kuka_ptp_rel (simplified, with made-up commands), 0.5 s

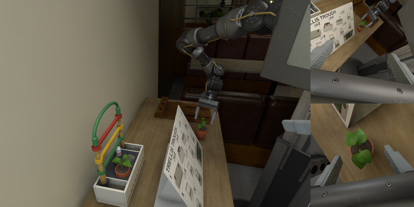R joints 14 73 -137 115 63 -19 -136, 71 -433 118, 40 18 -90, 40 -92 0, 84. L joints 71 38 -54 126 -65 27 -91, 359 52 517, -36 -76 -54, -93 26 25, 110. Torso joints 919. Camera 768 120 695, -48 -73 -49, -84 54 0

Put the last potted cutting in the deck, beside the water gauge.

R: PTP_REL {A1 -1.75, A2 -1.17, A3 2.32, A4 -1.93, A5 -0.76, A6 -0.23, A7 1.00}
L: PTP_REL {A1 -0.09, A2 -0.05, A3 -0.07, A4 0.04, A5 0.01, A6 -0.16, A7 -0.05}
SET_torso({t1 1.1})
